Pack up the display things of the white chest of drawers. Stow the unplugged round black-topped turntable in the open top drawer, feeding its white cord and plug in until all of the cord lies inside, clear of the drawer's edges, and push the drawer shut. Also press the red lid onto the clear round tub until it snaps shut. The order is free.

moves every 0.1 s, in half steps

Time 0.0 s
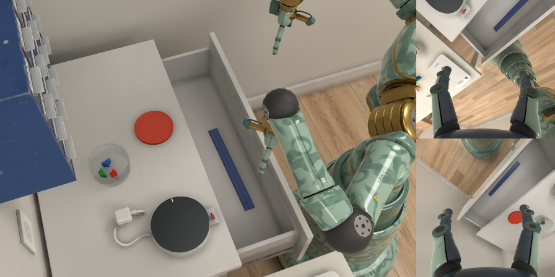C558 R541713454500600500456500410083t500451596i500549597e583680500 L529721378501600501544499590083t500550596i500451597e558701327

R504498501 L504498501
Lt500502499i500498499
Lt500509496i500491496
Lt500517489i500483489
Lt500519485i500480485
Lt500515487i500484487
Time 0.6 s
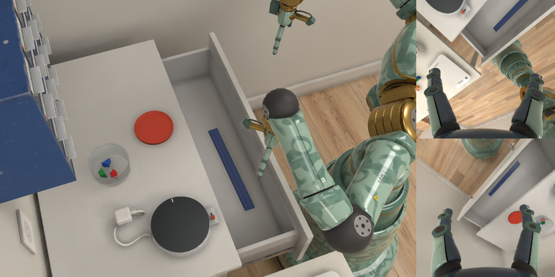C558 R541712454500600500456500410083t500451596i500549597e584680500 L529721378501600501544499590083t500565587i500436589e558701327

hold
hold
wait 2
L502498501
L495498503501502504500
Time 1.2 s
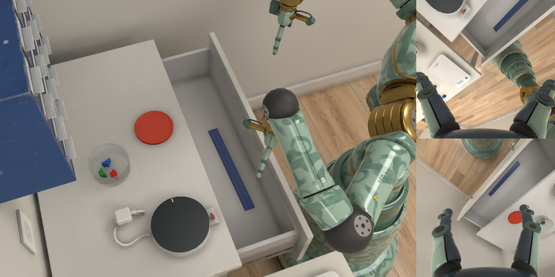C558 R541712454500600500456500410083t500451596i500549597e583680500 L529721378501600501544499590083t500573579i500428581e558701327

L484500503501504509500
L473500506500508513500
L461500508500512519500
L449500508498514525500
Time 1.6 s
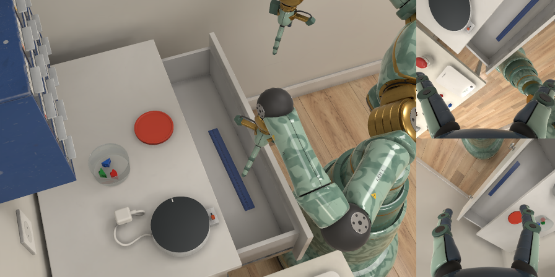C558 R541713454500600500456500410083t500451596i500549597e583680500 L521721380489599501550505586083t500573579i500428581e557700328

L436498508496518530500
L425496509492524535500
L415494508489530540500
L407490507482534547500
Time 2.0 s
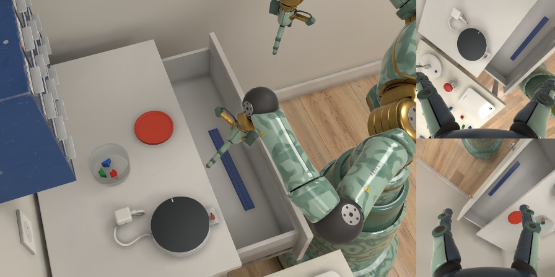C558 R541713454500600500456500410083t500451596i500549597e583680500 L505721381466594499560522577083t500573579i500428581e553699331

L401484507475538551500
L396476508463544553500
L394472509454548556500e471504524
L397466512442552559500
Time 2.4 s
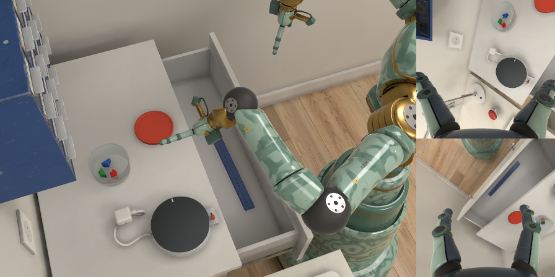C558 R541713454500600500456500410083t500451596i500549597e584680500 L478716382428569494562569538083t500573579i500428581e548698335

L401462518430554559500
L409458527417554561500
L420460539404552559500e468512534
L433462549396550560500e467518535
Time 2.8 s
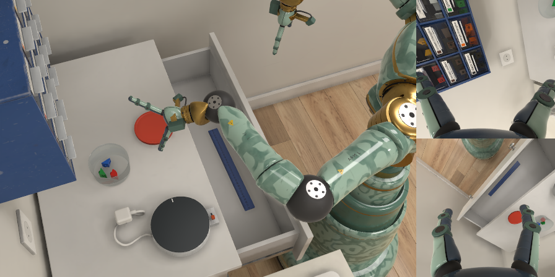C558 R541712454500600500456500410083t500451596i500549597e584680500 L458707389404527497526589463083t500573579i500428581e542699342

L447468563391550561500e472518535
Re498506499 L465474575387548561500e473518535
L482482585384544563500e478520535
L498496594385542561500
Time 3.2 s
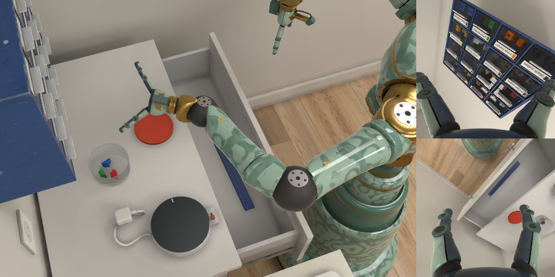C558 R541712454500600500456500410083t500450596i500549597e583680500 L451702406404491526473528408083t500573579i500428581e537703349

L509512598387542561500
L519528595387542559500
L525546589389540556500
L529562577389538554500
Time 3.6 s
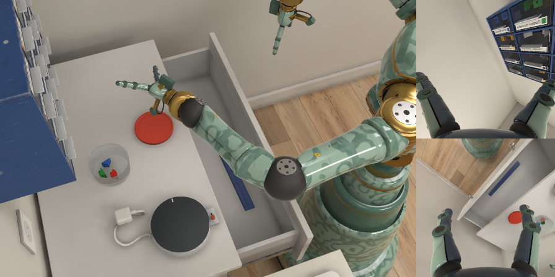C558 R541713454500600500456500410083t500450596i500549597e583680500 L454711427423492563454439436083t500573579i500428581e533705355

L526576561390536552500
L521586545393534549500
L516592528396530546500
L509590509398526542500e491508527
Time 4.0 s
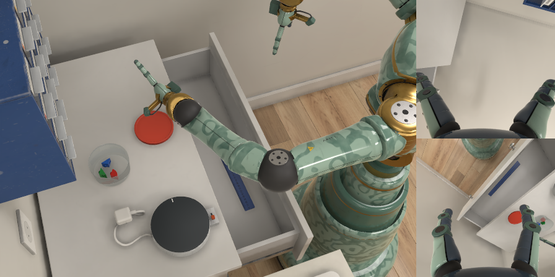C558 R541713454500600500456500410083t500450596i500549597e583680500 L458731435438525574477404513083t500573579i500428581e531707361

L502584494403524539500
L496578482408520537500
L492568474413518534500e494506525
L488554466418516532500e494512523
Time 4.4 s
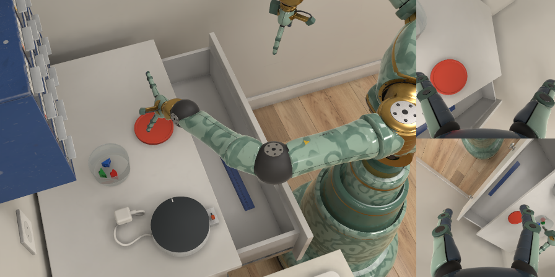C558 R541712454500600500456500410083t500450596i500549597e583680500 L455748430437555555506433574083t500573579i500428581e529708365

L487544464425512528500e494508523
L487532464435510525500e496508520
L488522466442508521500e496508518
L487514470451506520500e496506518
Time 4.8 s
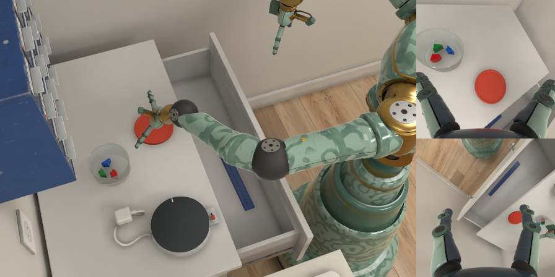C558 R541712454500600500456500410083t500450596i500549597e583680500 L452755422430564531520476595083t500573579i500428581e529710368

L489508475459504516500e496506518
L492504480468502513500
L496500486478502508500
L499498491488500504500
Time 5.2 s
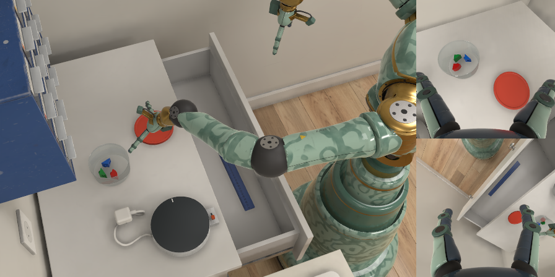C558 R541712454500600500456500410083t500450596i500549597e583680500 L449756417425564519523498597083t500573579i500428581e528710370

L501498496495500503500
hold
hold
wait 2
L508496501
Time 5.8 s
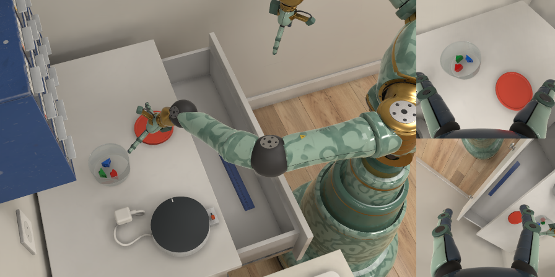C558 R541712454500600500456500410083t500450596i500549597e583680500 L449756417425564518523500597083t500573579i500428581e528710370

L508494501
hold
hold
hold
R500506506497508501500t500508500i500488500
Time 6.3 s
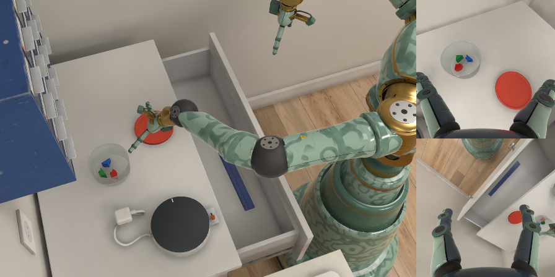C558 R541712454500600500456500410083t500450596i500549597e583680500 L449756417425564518523500597083t500573579i500428581e528710370

R495514515495516503500t500512500
R491522522493524502500t500511500i500489500
R487526527493530502500t500506500i500501500
R484530530491532503500t500509501i500484500
